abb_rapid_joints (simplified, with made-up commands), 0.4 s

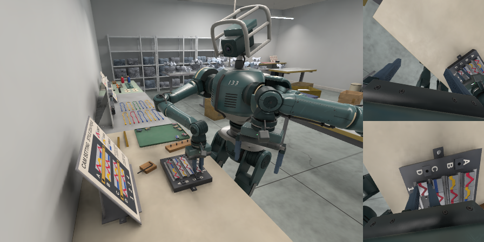R joints 76 1 -99 98 -105 82 19, 323 81 45, 0 0 -100, 98 -17 0, 21. L joints 136 90 -121 133 -80 100 -113, 297 349 232, 0 0 -100, 39 -92 0, 110. Torso joints 420. Base. Camera 752 634 574, -49 -79 -38, -85 53 0
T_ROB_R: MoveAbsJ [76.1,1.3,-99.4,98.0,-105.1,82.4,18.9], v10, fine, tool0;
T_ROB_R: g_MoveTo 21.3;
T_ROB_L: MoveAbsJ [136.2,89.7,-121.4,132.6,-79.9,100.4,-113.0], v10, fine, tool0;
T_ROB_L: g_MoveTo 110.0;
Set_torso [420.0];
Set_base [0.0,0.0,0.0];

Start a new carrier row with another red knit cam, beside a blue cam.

T_ROB_R: MoveAbsJ [75.9,1.2,-99.6,97.8,-105.4,82.3,18.9], v10, fine, tool0;
T_ROB_R: g_MoveTo 12.3;
Set_base [-0.2,0.0,0.0];
